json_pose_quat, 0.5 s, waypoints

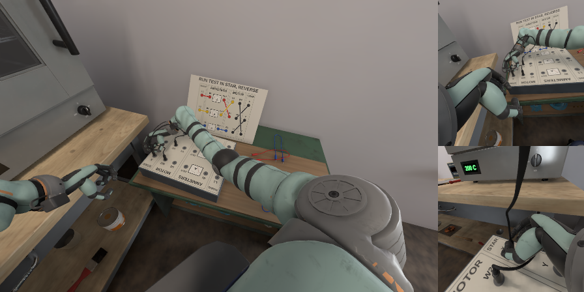R 593 -77 114, -50 56 -66, 76 65 -2, 2, tips 14 28 91, 15 50 92, 5 37 62. L 430 48 225, -20 -43 -88, -91 42 0, 11, tips 14 -22 90, 14 -57 92, 6 -36 62. Base. Head -36 41. Camera 143 -49 613, 50 -44 -75, -57 -81 9
{"right": {"position": [0.593, -0.077, 0.114], "rotation": [0.377, -0.382, -0.827, -0.164], "gripper": 0.002, "thumb": [0.014, 0.028, 0.091], "index": [0.015, 0.050, 0.092], "middle": [0.005, 0.037, 0.062]}, "left": {"position": [0.430, 0.048, 0.225], "rotation": [0.206, 0.520, -0.818, 0.130], "gripper": 0.011, "thumb": [0.014, -0.022, 0.090], "index": [0.014, -0.057, 0.092], "middle": [0.006, -0.036, 0.062]}, "base": [0.000, 0.000, 0.000], "head": [-0.620, 0.718]}

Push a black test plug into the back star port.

{"right": {"position": [0.593, -0.077, 0.110], "rotation": [0.374, -0.383, -0.829, -0.163], "gripper": 0.001, "thumb": [0.016, 0.034, 0.088], "index": [0.017, 0.041, 0.089], "middle": [0.005, 0.037, 0.060]}, "left": {"position": [0.430, 0.048, 0.224], "rotation": [0.205, 0.520, -0.819, 0.130], "thumb": [0.014, -0.022, 0.091], "index": [0.014, -0.056, 0.092], "middle": [0.006, -0.037, 0.063]}, "base": [0.000, 0.000, 0.001], "head": [-0.619, 0.718]}
